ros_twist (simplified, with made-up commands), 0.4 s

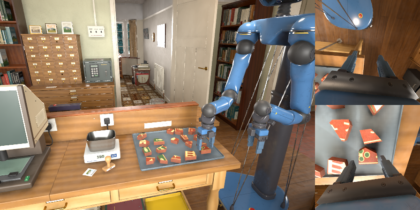R 481 114 47, 0 0 -100, -99 -17 0, 73. L 269 249 95, 0 0 -100, 5 100 0, 59. Base. Camera 951 993 642, -19 -92 -34, -98 20 0

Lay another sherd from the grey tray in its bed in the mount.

right_twist: {linear: {x: 0.001, y: -0.001, z: -0.040}, angular: {x: 0.00, y: 0.00, z: 0.00}}
right_gripper: {position: 0.073}
left_twist: {linear: {x: 0.000, y: 0.000, z: 0.000}, angular: {x: 0.00, y: 0.00, z: 0.00}}
left_gripper: {position: 0.059}
cmd_vel: {linear: {x: 0.000, y: 0.000}, angular: {z: 0.000}}
